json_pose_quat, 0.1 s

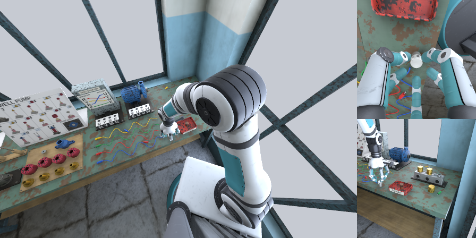R 318 371 61, 0 0 -100, -100 8 0, 42, tips 0 -30 147, 27 -9 146, 17 23 146, -17 23 146, -26 -9 147. Base. Head 18 58. Camera 7 210 811, 50 16 -85, 31 -95 0
{"arm": {"position": [0.318, 0.371, 0.061], "rotation": [0.000, -0.678, 0.735, 0.001], "gripper": 0.042, "thumb": [0.000, -0.030, 0.147], "index": [0.027, -0.009, 0.146], "middle": [0.017, 0.023, 0.146], "ring": [-0.017, 0.023, 0.146], "little": [-0.026, -0.009, 0.147]}, "base": [0.000, 0.000, 0.000], "head": [0.312, 1.018]}

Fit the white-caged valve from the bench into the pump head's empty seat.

{"arm": {"position": [0.318, 0.370, 0.041], "rotation": [0.002, -0.679, 0.735, 0.000], "gripper": 0.017, "thumb": [0.000, -0.022, 0.143], "index": [0.017, -0.006, 0.141], "middle": [0.011, 0.014, 0.141], "ring": [-0.010, 0.015, 0.141], "little": [-0.016, -0.005, 0.142]}, "head": [0.311, 1.015]}
